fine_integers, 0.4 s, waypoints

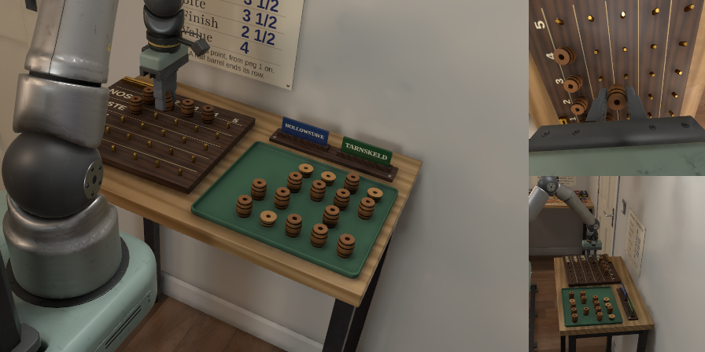R 492 148 957, 0 0 -100, -100 -4 0, 28. Base. Camera -352 -443 1526, 75 31 -59, 44 -89 9
49212,14819,95678,22638,-21724,5,2781,0,0,0

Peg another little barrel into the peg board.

52151,19428,94730,22674,-21751,19,3,2,25,0
